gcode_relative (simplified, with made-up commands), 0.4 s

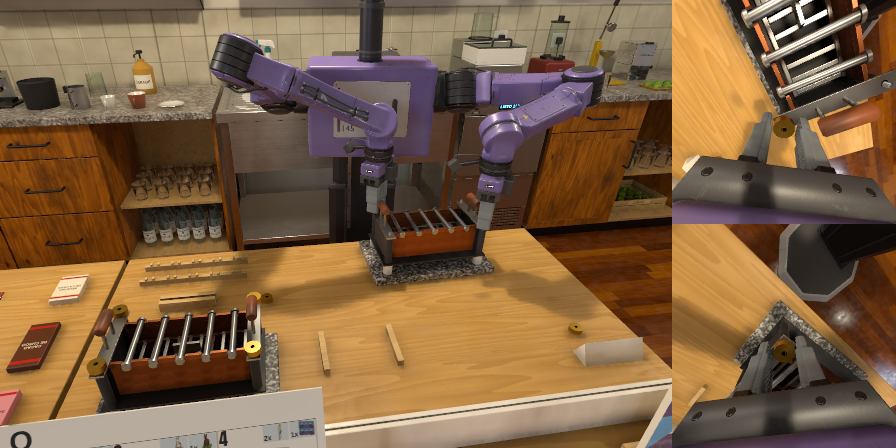R 296 6 140, 0 0 -100, -86 50 0, 32. L 382 253 140, 0 0 -100, -91 42 0, 32. Base. Camera 1268 -112 636, -87 1 -49, 2 100 0

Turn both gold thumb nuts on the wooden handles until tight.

T1 G91 G1 X0.0 Y0.0 Z0.0 A0.0 B0.0 C-44.3 S20.6
T2 G91 G1 X0.0 Y0.0 Z0.0 A0.0 B0.0 C-44.2 S20.1
